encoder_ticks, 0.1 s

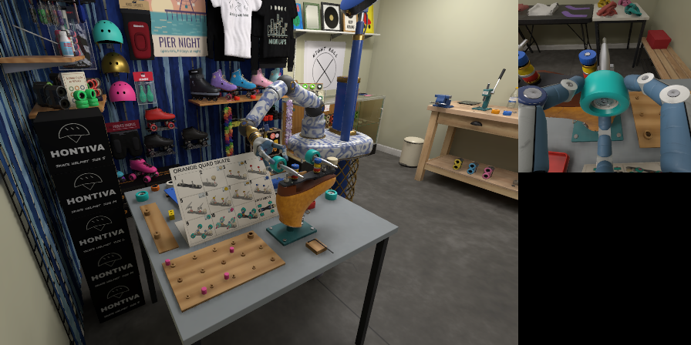R joints -25 58 3 68 82 63 0, 553 496 1037, -13 93 -33, 88 -5 -48, 54, tips 0 -35 146, 31 16 146, -30 17 146. Torso joints 570. Base. Camera 1003 1356 1424, -36 -84 -40, -92 40 0
1764,2705,2078,2822,2982,2764,2044,54,0,-35,146,31,16,146,-30,17,146,570,0,0,2048

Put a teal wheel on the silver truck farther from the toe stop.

1753,2709,2081,2813,2983,2753,2051,39,0,-21,142,14,6,140,-17,9,141,570,0,0,2048
